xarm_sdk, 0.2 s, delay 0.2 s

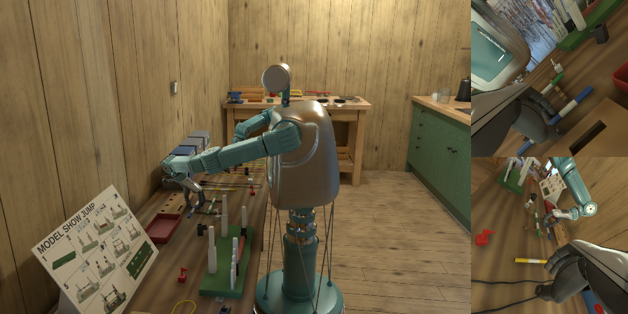R 370 -189 94, 0 0 -100, 60 80 0, 34, tips 16 22 124, 21 71 125, 4 71 125. L 496 110 15, 0 0 -100, 100 -1 0, 22, tips 15 -29 124, 21 -65 125, 4 -65 125. Base. Camera 74 1577 725, 15 -94 -30, -99 -15 -1
right.set_servo_cartesian([370.1, -189.4, 94.3, -180.0, 0.3, 142.8])
right.set_gripper_position(302)
right.move_thumb(15.6, 22.0, 124.4)
right.move_index(21.3, 71.1, 125.4)
right.move_middle(3.5, 70.9, 125.3)
left.set_servo_cartesian([496.2, 110.0, 14.7, -179.8, -0.2, 89.2])
left.set_gripper_position(191)
left.move_thumb(15.3, -28.6, 124.3)
left.move_index(21.0, -65.0, 125.3)
left.move_middle(3.9, -65.2, 125.1)
base.move(0.0, 0.0, 0.0)

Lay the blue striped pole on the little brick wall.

right.set_servo_cartesian([370.0, -189.4, 94.8, -180.0, 0.4, 142.8])
right.set_gripper_position(306)
right.move_thumb(15.8, 21.4, 124.5)
right.move_index(21.3, 70.3, 125.5)
right.move_middle(3.6, 70.5, 125.3)
left.set_servo_cartesian([495.9, 109.9, 14.6, -179.8, -0.1, 89.3])
left.set_gripper_position(102)
left.move_thumb(15.3, -33.4, 124.3)
left.move_index(21.0, -60.0, 125.3)
left.move_middle(3.9, -60.2, 125.1)
